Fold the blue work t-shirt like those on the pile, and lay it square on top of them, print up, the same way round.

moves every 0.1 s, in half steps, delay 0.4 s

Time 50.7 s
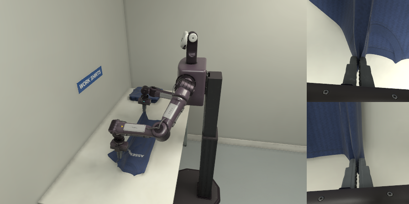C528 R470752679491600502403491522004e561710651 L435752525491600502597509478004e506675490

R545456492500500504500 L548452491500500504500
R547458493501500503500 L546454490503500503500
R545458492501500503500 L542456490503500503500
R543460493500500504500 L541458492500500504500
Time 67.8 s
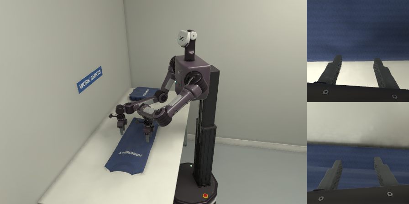C528 R427764611500600500510500599056e510699646 L483765588500600500529500596056e510673524

L503500503
hold
hold
hold
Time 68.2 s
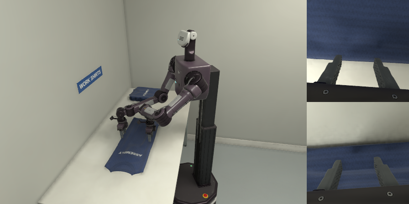C528 R429768607500600500522500598056e509698643 L485768594500600499523501597056e509676528

L503498499
R504498500 L502500496
L502500496
hold
R502496501
hold
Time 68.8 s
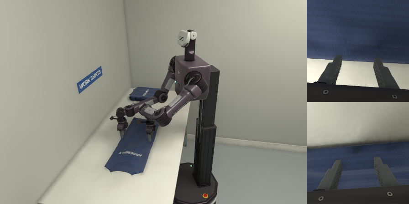C528 R428768607500600500522500597056e509698643 L486768594500600499523500597056e509676528

hold
R501502503 L502502501
R501508503e494498504 L502508501
R502512501e494498504 L502512501
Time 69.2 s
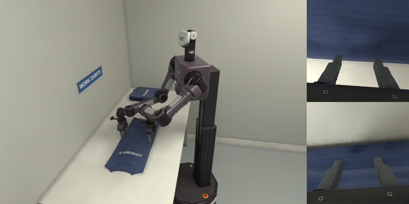C528 R429768607500600500522500597056e510698643 L485768593500600500523500597056e510676528

R501514503e491494500 L499514502
R499516502 L499516502
R499518502 L500518500
R502518501 L502518501
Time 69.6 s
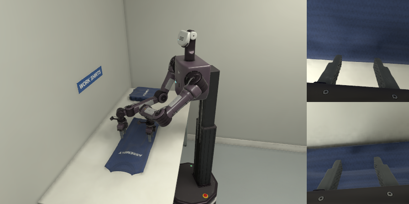C528 R428769607500600500522500597056e509698643 L485769594500600500522500597056e510677528

R502516501 L502518501
R500516500 L502516501
R500514500 L502514501
R501512503 L501512503
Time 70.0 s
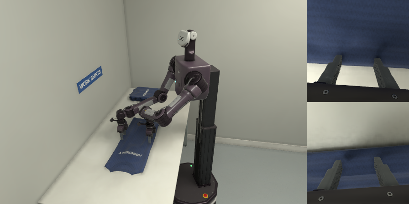C528 R428773607500600500522500597056e508697643 L485773594500600499523501597056e510678529

R501510503 L499510502
L500506500
hold
R504500502
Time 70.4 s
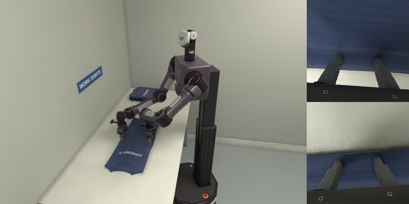C528 R428777607500600500522500597056e507696642 L485777594500600499523500597056e511679530

hold
R502500501500500500497 L503502499500498500497
hold
hold
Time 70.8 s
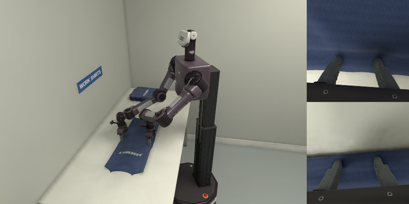C528 R427778607500600500522500597056e506695642 L485778594500600500523500597056e511680531

R504500502500500500496 L502502501500500500508
R504500502500500500497
hold
R503500503500500500497
hold
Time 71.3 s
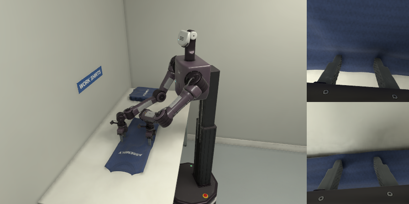C528 R427778607500600500522500597053e506695642 L485778594500600500522500598056e511680531

R502500501500500500497 L503502499500500500508
hold
R502500501500500500497
hold
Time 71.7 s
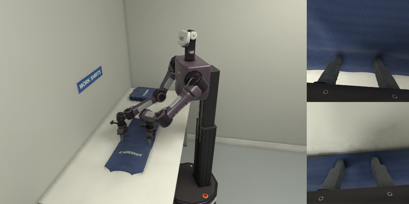C528 R427778607500600500522500598047e506695642 L485778594500600500522500598054e511680531

R503500503500500500497 L502502501500500500508
L502502501500500500508
R504500502500500500497 L503502499500500500508
L503502499498500499508
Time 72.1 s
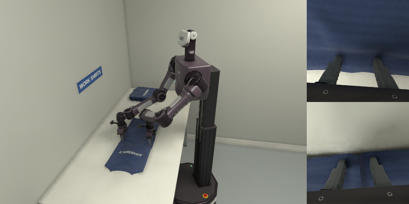C528 R427778607500600500522500598042e506695642 L485778594500600500522500597053e511680530

R502500501500500500497 L503502499498500499508
L503502499500500500508
R504500502499500502497 L503502499500500500508
L503502499500498500508
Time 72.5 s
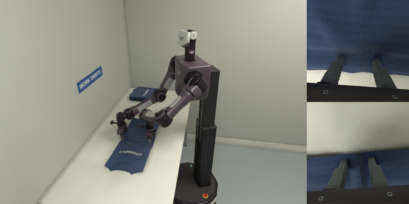C528 R427778607500600500522500598036e506695642 L485778594500600500522500597050e511680530

R503500503500500500497 L502502501500498500508
L502504501500500500508
R501500503500500500497 L503502499500500500508
L503502499
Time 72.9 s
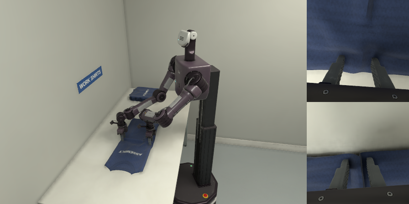C528 R427778607500600499522501598031e506695642 L485778594500600500523500597046e511680531

R502500501500502500497 L501504498500500500497
hold
R504500502500500500497 L503502499498500499497
hold
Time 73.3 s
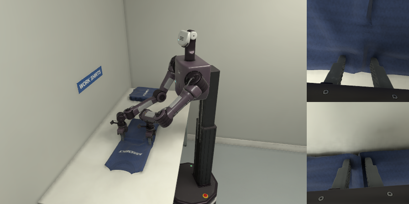C528 R427778607500600499522501598025e506695642 L485778594500600500522500598043e511680530

R504502502500500500497 L502502501500500500497
hold
R504500502500500500497 L503504499500500500497
hold
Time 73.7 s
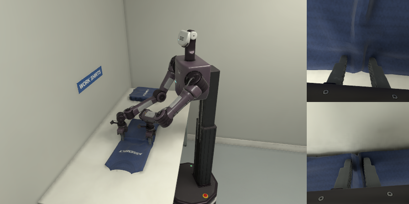C528 R427778607500600499523501597020e506695642 L485778594500600500522500597037e511680531

R502502501500500500497 L503502499500500500497
R502502501
R504500502500500500497 L503504499500498500497
hold
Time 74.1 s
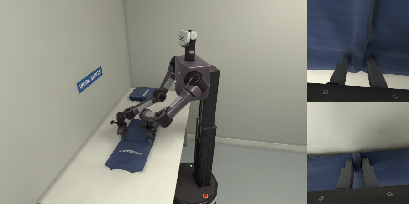C528 R427778607500600499523501597015e506695642 L485778594500600500523500597032e511680531

R502502501500500500497 L503502499498500499497
R502502501
L503504499500500500497
hold
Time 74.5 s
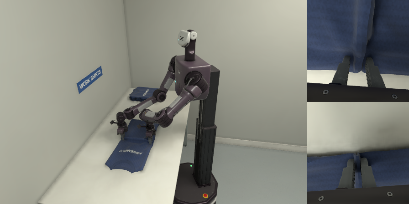C528 R427778607500600500523500597011e506695642 L485778594500600500522500597027e511680530

L503502499500500500497
hold
L503504499500500500497
hold
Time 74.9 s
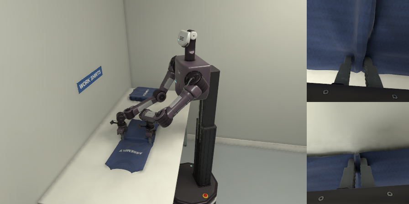C528 R427778607500600500523500597008e506695642 L485778594500600500522500597022e511680531

L502502501498500499497
hold
L503504499500500500497
hold
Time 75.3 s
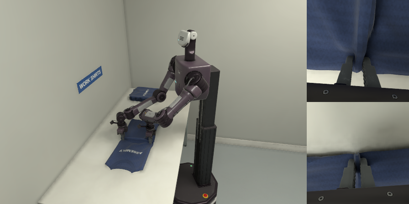C528 R427778607500600500523500597008e506695642 L485778594499600500523500597017e511680530

L503502499500498500497
hold
L501504498501500498497
hold
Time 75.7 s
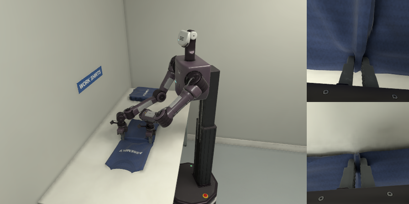C528 R427778607500600500523500597008e506695642 L485778594500600500523501597013e511680531

hold
hold
R501492503500500500497 L503494497497500501497
R501482503 L503486497
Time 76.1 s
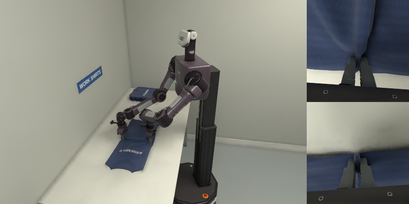C528 R427778607500600500523500597008e506695642 L485778594500600500522500597007e511680531

R501474503500500500497 L503478499500500500500e491488496
R503472503 L502472501
R504470502500500500497 L502470501500500500497
R502466501 L504468502
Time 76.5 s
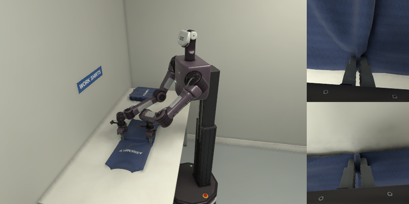C528 R427777607500600500523500597008e506695642 L485778594500600500522500597005e511680530

R502464501 L502466501
R501464503499500502500 L500464500
R501464503 L500462500e483474499
R503462503 L502462501e476462500
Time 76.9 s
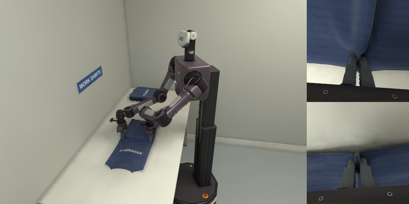C528 R427772608500600500523500597007e508697643 L485772594500600500522500597005e510678529

R502458501 L502460501498502499500e475458502
R502456501498500499500 L501458503e477458503
R501454503 L500456500e477456503
R501456503 L500454500497500501500e478454501
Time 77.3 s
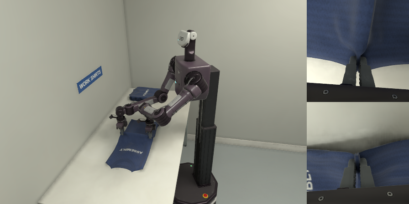C528 R427764608499600499523501597007e509698645 L485765594500600499522501598005e508674528

R501454503497502501500 L500452500497502501500e479452504
R501452503 L500452500e481448504
R501452503 L502452501498502499500e482448507
R499450502497500501500 L500452500497502501500e483448510
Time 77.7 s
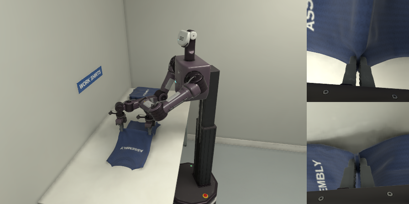C528 R427755608500600498523502597007e509699646 L484756594500600499523501597005e503665528

R501448503497502501500 L498450499497502501500e485446509
R500448504497502501500 L498448499497502501500e487440510
R498446504496504500500 L497448497496504500500e489438510
R498446505496504500500 L495446496495506502500e490436513
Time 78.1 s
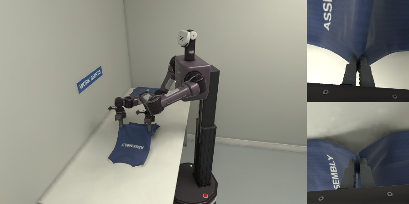C528 R427745608499600497524503597007e509698648 L484745594499600497524503597005e499653528

R497446507495506502500 L495446496493506501500e493436515
R497446507492506503500 L494446495493506501500e497436516
R497446507490508502500 L492446494493508501500e501432518
R497446507490508502500 L491446491492508503500e504436515
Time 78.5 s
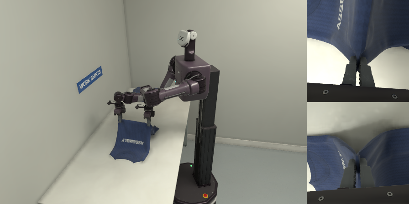C528 R426734609498600494526506596007e507698648 L483734593498600494525506597005e496640530

R497446507492508503500e493490490 L491446490490510502500e507434518
R497448507492510503500 L490450489490510502500e510434522
R499450508490510502500 L489450491489510504500e514436524
R497452507489510504500 L489452491489510504500e515438524
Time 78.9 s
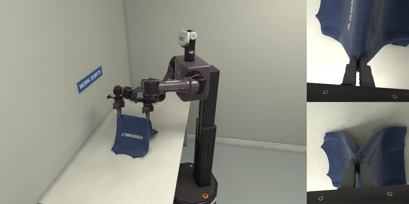C528 R425722610496599489530512595007e505697649 L481722592497599489530511595005e495626533

R497454507489510504500 L490454489489510504500e519440526
R499456508489510504500 L488456488489512506500e522442525
R499458508489512506500 L488458488489512506500e524444530
R499458508488512508500 L488460488489512506500e526448531
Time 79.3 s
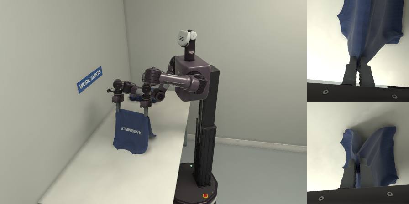C528 R423711612493598483537519591007e504696648 L478711590493598483536519591005e497611537

R500462509488512508500 L488462488486512507500e523458528
R500464511486514507500 L487462485485512509500e522462529
R498466510485514509500 L485464485485514509500e526460531
R500468509485514509500 L485468485485514509500e525468528
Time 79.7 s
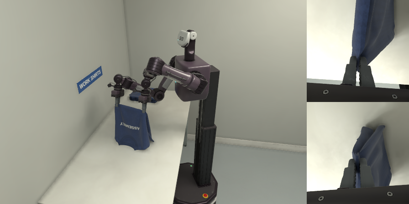C528 R422701614488596475543527586007e503695647 L475702587488596475543527586005e502598543

R500468509487514510500 L485470485487514510500e518478519
R501468507487514510500 L483470484487514510500
R501472507488514508500 L483472484487514510500
R499474506490514509500 L482474486489514510500
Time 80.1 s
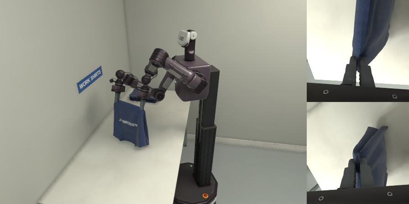C528 R421693616479592467549539578007e504695646 L472694584480592467549539578005e508588550

R499474506491514509500 L481474485490514509500
R501476507491514509500 L481474483490514509500
R502478505490514509500 L482478486491514509500
R502478505490514509500 L482478486491514509500
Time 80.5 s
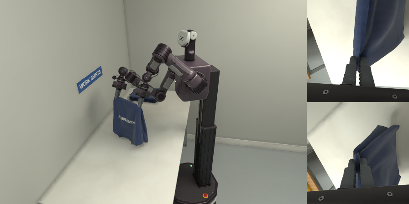C528 R421687618470587461554549568007e506696645 L467687581470587461554549568005e512583553

R500480504492514508500 L482480486492514508500
R501482503494512508500 L482482486492514508500
R501482503494512508500 L482482486494512508500
R501482503494512508500 L483484488494512508500
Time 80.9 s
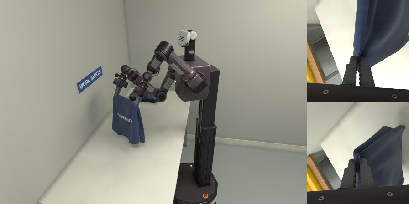C528 R421682620460582459557558558007e508697645 L463682578460582459557557559005e515580553

R501484503495512506500 L483486488494512508500e510492498
R504486502495512506500 L483486488495512506500
R504488502495510506497 L486486492496510505500
R504490502496508505500 L486488492495508506500
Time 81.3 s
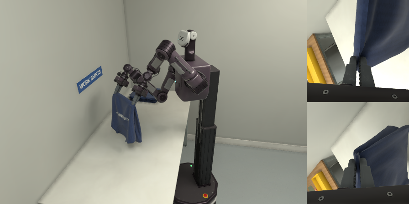C528 R420678621451577459559564549007e509699646 L458678574451577459559564549005e517579552

R501490503496508505500 L487490490497508507500
R502490501496508505500 L491492491498508505500e496506481
L495494496e492508483
R503496499499502502500
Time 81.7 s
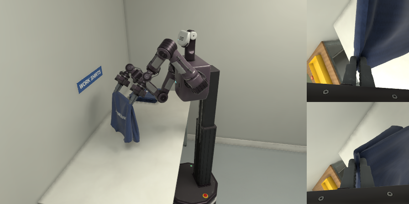C528 R420675621444573461560568542007e511700648 L454676572445573461560568542005e519577550

hold
hold
hold
hold
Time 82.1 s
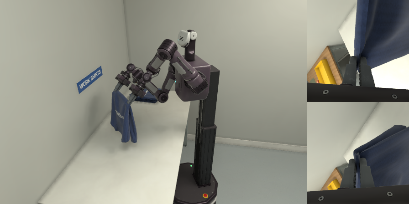C528 R420674621440571462560571538007e511701649 L451674571440571462560571538005e519577548

hold
hold
hold
R503498499
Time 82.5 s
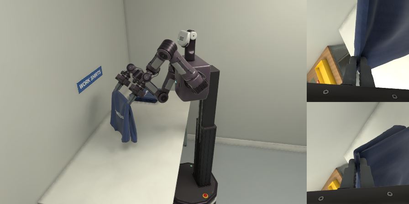C528 R420674622440570462560571537007e511701649 L451674571440571462560571538005e519577548

hold
hold
hold
hold
hold
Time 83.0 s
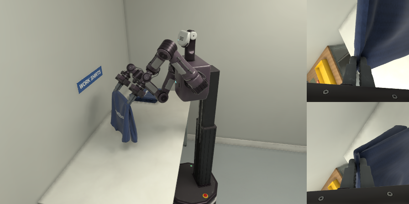C528 R420674621440570462560571537007e511701649 L451674571440571462560571538005e519577548

hold
B499498499
B497490493
B493478485
R504498511 B489467478
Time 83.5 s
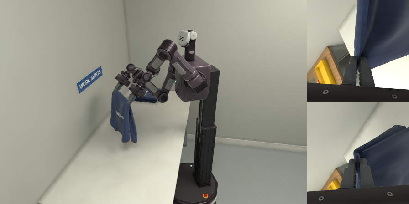C528 R420674621440570462560571537007e511701649 L451674571440571462560571538005e519577548

B485458472
B483451467
B482447465
B482446465
